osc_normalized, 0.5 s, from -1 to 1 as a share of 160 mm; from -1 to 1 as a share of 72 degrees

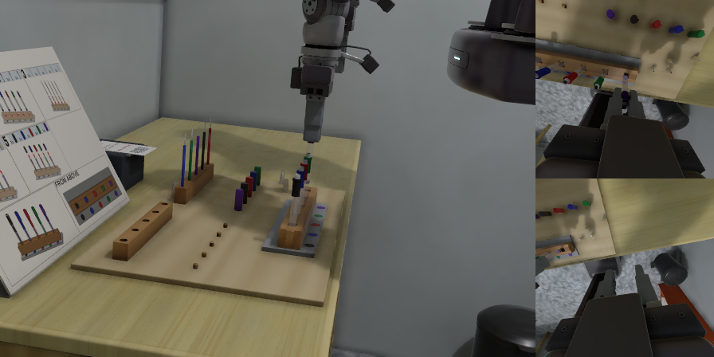R 347 -322 258, 0 0 -100, 0 -100 0, 34. L 362 -99 152, 0 1 -100, 1 -100 -1, 13. Base. Camera 256 1071 369, 15 -96 -25, -98 -17 9

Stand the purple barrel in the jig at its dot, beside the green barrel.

[0.000, 0.000, 0.000, 0.000, 0.000, 0.000, 0.27, -0.010, -0.011, -0.029, 0.000, 0.000, 0.000, 1.00, 0.000, 0.000, 0.000]
